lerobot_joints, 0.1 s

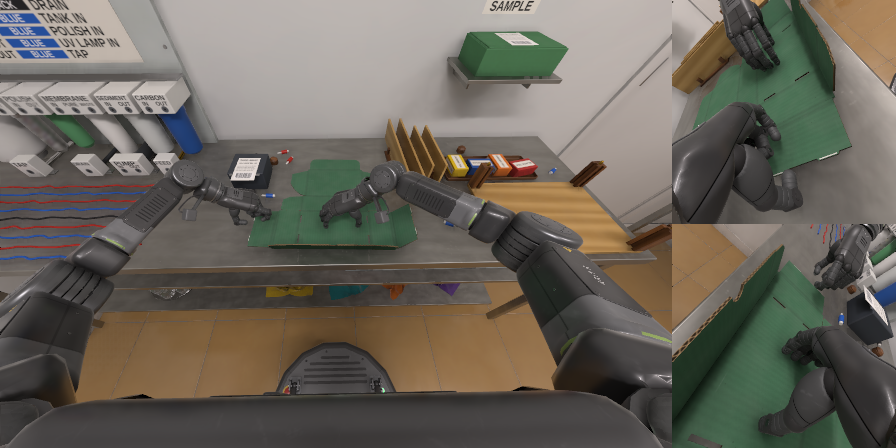R joints 63 27 -74 81 87 -56 -46, 496 -26 16, 7 1 -100, 4 100 1, 83, tips 14 -2 124, 22 96 125, 4 95 125, -12 96 121, -27 97 106. L joints 50 44 -48 74 97 -73 -69, 505 243 16, 1 -6 -100, -14 99 -7, 24, tips 16 -19 106, 16 -74 107, 6 -43 75, -10 -40 66, -22 -39 60. Torso joints 292. Base. Head -1 51. Camera 84 0 574, 59 -1 -80, -2 -100 0
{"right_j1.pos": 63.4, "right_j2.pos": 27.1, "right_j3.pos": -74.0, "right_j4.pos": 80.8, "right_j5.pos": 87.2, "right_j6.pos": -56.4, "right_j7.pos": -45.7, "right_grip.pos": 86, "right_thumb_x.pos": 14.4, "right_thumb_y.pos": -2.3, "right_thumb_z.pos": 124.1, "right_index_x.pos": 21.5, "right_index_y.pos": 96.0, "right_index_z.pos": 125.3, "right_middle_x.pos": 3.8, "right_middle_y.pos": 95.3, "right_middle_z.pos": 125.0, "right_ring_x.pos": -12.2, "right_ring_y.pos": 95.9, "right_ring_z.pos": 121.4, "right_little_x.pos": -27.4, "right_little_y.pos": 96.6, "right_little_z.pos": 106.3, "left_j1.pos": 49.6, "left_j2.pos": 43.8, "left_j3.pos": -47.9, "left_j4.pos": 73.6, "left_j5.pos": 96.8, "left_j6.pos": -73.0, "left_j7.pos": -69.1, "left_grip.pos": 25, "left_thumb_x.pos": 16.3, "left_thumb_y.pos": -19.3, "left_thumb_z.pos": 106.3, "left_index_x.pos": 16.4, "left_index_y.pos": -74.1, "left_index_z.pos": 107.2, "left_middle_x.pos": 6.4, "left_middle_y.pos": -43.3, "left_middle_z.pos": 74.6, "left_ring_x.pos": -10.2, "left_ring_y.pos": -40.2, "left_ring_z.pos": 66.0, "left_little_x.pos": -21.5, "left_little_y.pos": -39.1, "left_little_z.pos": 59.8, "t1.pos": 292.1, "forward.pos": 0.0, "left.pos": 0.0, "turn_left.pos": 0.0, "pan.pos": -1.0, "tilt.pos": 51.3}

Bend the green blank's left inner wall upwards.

{"right_j1.pos": 61.8, "right_j2.pos": 27.0, "right_j3.pos": -74.5, "right_j4.pos": 79.6, "right_j5.pos": 87.0, "right_j6.pos": -55.3, "right_j7.pos": -46.9, "right_grip.pos": 70, "right_thumb_x.pos": 19.3, "right_thumb_y.pos": 4.1, "right_thumb_z.pos": 125.6, "right_index_x.pos": 19.9, "right_index_y.pos": 93.2, "right_index_z.pos": 126.0, "right_middle_x.pos": 4.3, "right_middle_y.pos": 94.5, "right_middle_z.pos": 125.6, "right_ring_x.pos": -12.2, "right_ring_y.pos": 95.8, "right_ring_z.pos": 121.4, "right_little_x.pos": -27.4, "right_little_y.pos": 96.5, "right_little_z.pos": 106.3, "left_j1.pos": 49.6, "left_j2.pos": 43.7, "left_j3.pos": -47.9, "left_j4.pos": 73.4, "left_j5.pos": 96.6, "left_j6.pos": -72.9, "left_j7.pos": -69.0, "left_grip.pos": 26, "left_thumb_x.pos": 16.8, "left_thumb_y.pos": -19.4, "left_thumb_z.pos": 106.3, "left_index_x.pos": 16.3, "left_index_y.pos": -74.2, "left_index_z.pos": 107.2, "left_middle_x.pos": 6.4, "left_middle_y.pos": -43.3, "left_middle_z.pos": 74.6, "left_ring_x.pos": -10.2, "left_ring_y.pos": -40.0, "left_ring_z.pos": 66.6, "left_little_x.pos": -21.2, "left_little_y.pos": -39.1, "left_little_z.pos": 60.4, "t1.pos": 291.3, "forward.pos": 0.0, "left.pos": 0.1, "turn_left.pos": 0.0, "pan.pos": -1.0, "tilt.pos": 51.3}
